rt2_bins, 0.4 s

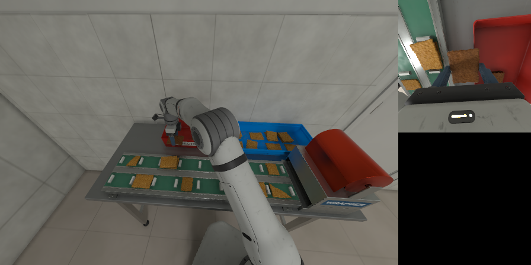R 394 579 124, 0 -1 -100, 90 43 -1, 69. Base. Head 29 44. Camera -5 191 686, 63 36 -69, 49 -87 0

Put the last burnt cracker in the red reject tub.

0 201 101 134 128 128 128 99 128 128 128 128 128
